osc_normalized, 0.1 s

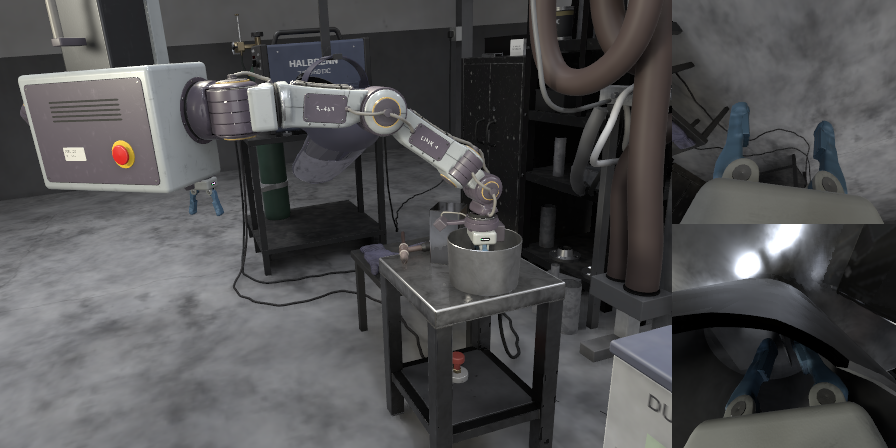R 307 -613 475, 1 0 -100, 95 32 1, 16. L 349 116 557, 0 0 -100, 0 100 0, 72. Base. Camera -732 -720 932, 87 37 -32, 36 -93 -7

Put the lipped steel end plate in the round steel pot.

[-0.009, -0.003, 0.126, 0.000, 0.000, 0.000, -0.39, 0.000, 0.000, 0.000, 0.000, 0.000, 0.000, -1.00, 0.000, 0.000, 0.000]
